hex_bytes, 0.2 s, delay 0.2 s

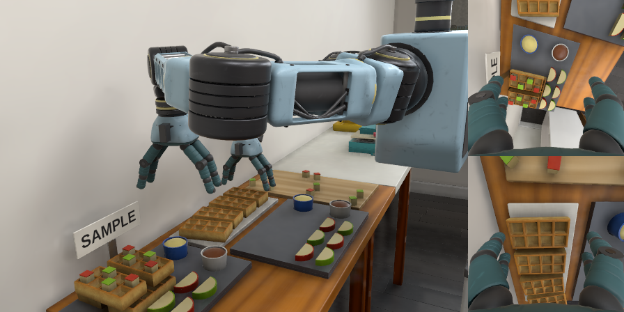R 23 407 1145, 1 100 -1, 87 -1 -50, 112, tips 19 -69 129, 19 68 129, -19 68 130, -19 -68 130. L -117 270 773, 0 100 0, 96 0 -29, 112, tips 19 71 128, 19 -71 128, -19 -71 128, -19 71 128. Base. Camera 1331, -1 28 96, 100 4 0

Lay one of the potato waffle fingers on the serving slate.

7F97EE814800800800000800800800800800800800800800800800800800800800800800800000800800800800800800800800800800800800800800800
